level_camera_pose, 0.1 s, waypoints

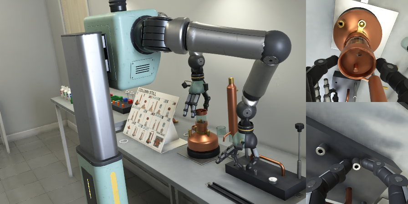R 302 614 1175, -6 100 2, -91 -6 40, 13, tips 0 -16 145, 23 102 129, 0 14 147, -23 103 129. L 177 451 1457, 0 100 -2, 76 1 65, 56, tips 0 38 145, 23 -83 143, 0 -36 147, -23 -78 145. Base. Camera 674, -3 26 97, 99 11 0
R575654544494600502409494540013t500500500i500500500m500500500r500500500 L544613614500600498576501565056t500500500i500500500m500500500r500500500 B500500500

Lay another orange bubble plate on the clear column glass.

R575653544494600502409494540000t500504500i500499500m500495500r500500499 L544609614500600498576501565056t500501500m500501499 B499500500
